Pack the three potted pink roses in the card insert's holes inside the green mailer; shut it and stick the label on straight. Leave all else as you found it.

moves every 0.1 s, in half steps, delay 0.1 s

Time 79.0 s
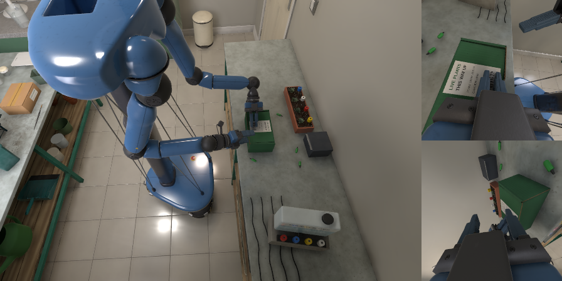C559 R542745404588532536466594499059e412712371 L551765431503561421400503499014e471717483

L496482502
L493458510502500501540
L486438532500500500540
L474432555500500500540
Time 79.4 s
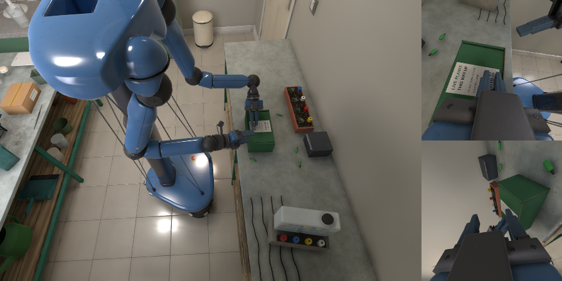C559 R542745404588532536466594499059e412712371 L550761432503561421400503499014e469718483

L468430567500500500540
L466432571500500500534
L471442562
L477454550
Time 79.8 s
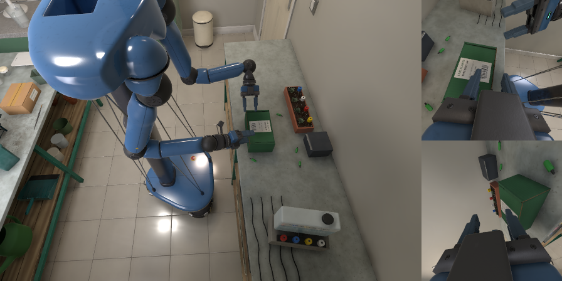C559 R542745404588532536466594499059e412712371 L544745446503562421400503498055e463719486

L488470530
L496486514
L498496506
L499498502
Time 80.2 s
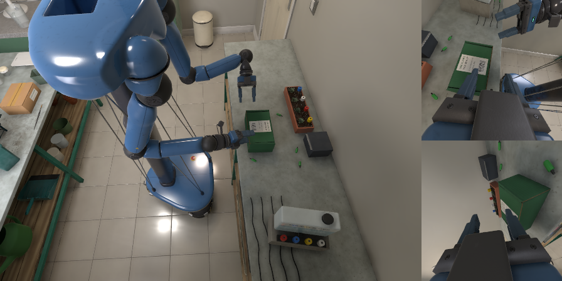C559 R542745404588532536466594499059e412712371 L541739454503562421400503498060e462719487

hold
hold
hold
hold
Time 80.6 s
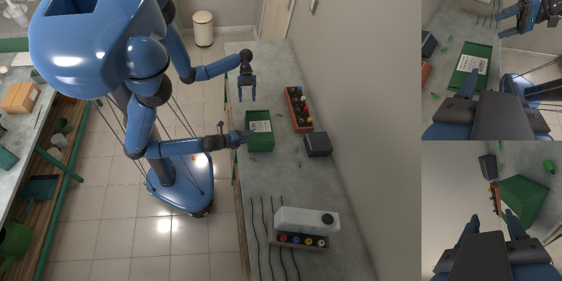C559 R542745404588532536466594499059e412712371 L541738454503562421400503499060e462719487

hold
hold
hold
hold
